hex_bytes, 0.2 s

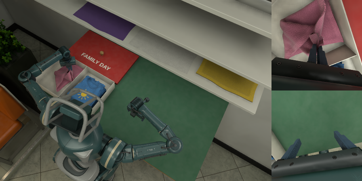R 68 1241 518, 3 100 9, 81 3 -59, 101. L -443 1328 928, -3 100 0, 97 3 23, 5. Base. Camera 1420, 5 87 49, 100 -5 0

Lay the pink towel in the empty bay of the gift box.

80080080080080080016081488E83682D808980F86800800800
